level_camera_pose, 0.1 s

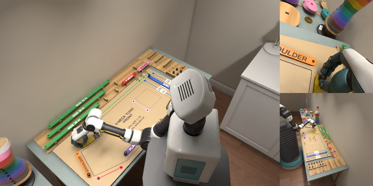R -334 1212 687, -3 100 -1, -94 -4 -35, 13, tips 16 32 124, 23 60 125, 6 61 125, -10 43 56, -22 41 51. Base. Camera 1248, 0 75 66, 100 0 0
R417803422497600499406496465013t500500500i500500500m500500500r500500500l500500500 B500500500

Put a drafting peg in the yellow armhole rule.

R417799422497600499406496465018t500498500i500504500m500502500r500499501l501500500
